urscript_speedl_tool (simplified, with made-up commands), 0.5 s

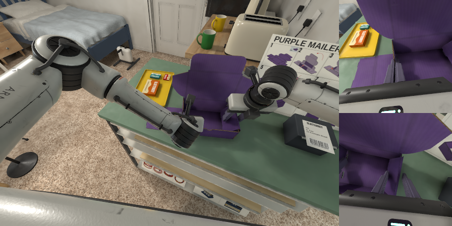R 256 448 326, 5 95 31, 100 -3 -7, 48. L 56 479 365, 7 67 74, 100 0 -9, 2. Base. Head 8 52. Camera 498, 0 79 62, 100 0 0

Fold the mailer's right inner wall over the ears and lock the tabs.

right: speedl(in_tool([0.012, -0.004, -0.024, -0.27, 0.36, -0.53]), a=5)
right: rq_move(137)
left: speedl(in_tool([0.000, 0.000, 0.000, 0.00, 0.00, 0.00]), a=5)
left: rq_move(255)
set_base([0.000, 0.000, 0.000])
set_head([0.00, 0.00])
